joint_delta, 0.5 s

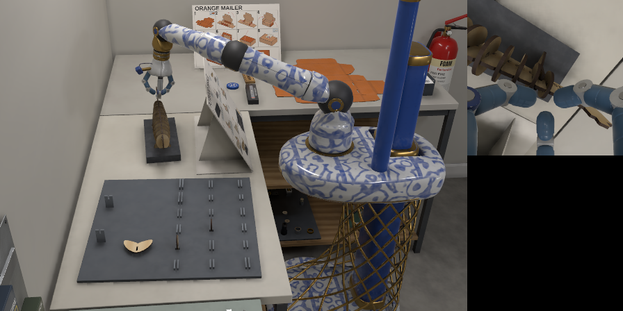R joints 11 68 -63 45 62 82 34, 633 -324 153, 14 -1 -99, 9 -100 2, 20, tips 0 -18 133, 15 9 133, -15 9 132. Torso joints 580. Base. Camera 518 1509 1030, -8 -84 -53, -100 9 1

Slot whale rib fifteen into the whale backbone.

R305411473734479454382504t500498500i502501500m498501500
